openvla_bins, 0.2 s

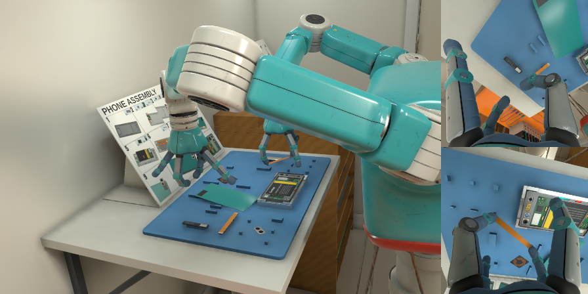R 165 26 1096, 9 94 33, -86 24 -46, 77, tips 0 -45 123, 75 0 122, 0 45 123, -76 0 121. L -62 76 862, 9 94 33, 42 -34 84, 26, tips 0 20 111, 94 0 110, 0 -20 111, -96 0 109. Base. Camera 480, -9 -94 -33

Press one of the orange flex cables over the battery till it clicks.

127 140 99 125 88 113 125 128 128 128 128 128 128 128 128 128 128 128 128 128 128 128 128 128 128 53 128 128 128 128 128 128 128 128 128 128 128 128 128 128 128
